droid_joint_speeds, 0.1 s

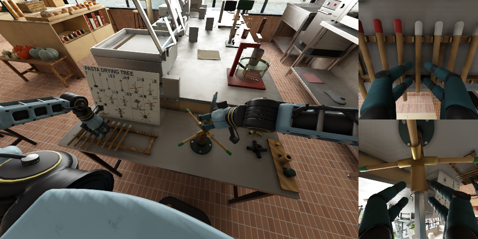R joints 113 33 -114 122 67 -37 -37, 457 40 994, 41 54 -73, -78 62 3, 46, tips 18 -31 131, 19 31 131, -19 29 131, -19 -29 131. L joints 57 107 -86 106 -88 61 -83, 292 544 828, 0 0 -100, 14 -99 0, 21, tips 19 19 131, 19 -18 131, -19 -19 131, -19 19 131. Torso joints 677. Base. Camera 123 30 1372, 58 23 -78, 37 -93 0

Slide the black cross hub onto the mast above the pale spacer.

[0.07, 0.21, -0.02, 0.23, -0.02, -0.03, 0.00, 0.59, 0.000, 0.000, 0.000, 0.000, 0.000, 0.000, 0.000, 0.000, 0.000, 0.000, 0.000, 0.000, 0.00, 0.01, 0.00, 0.01, 0.00, 0.00, 0.00, 0.81, 0.000, 0.000, 0.000, 0.000, 0.000, 0.000, 0.000, 0.000, 0.000, 0.000, 0.000, 0.000, 0.000, 0.000, 0.000, 0.00]
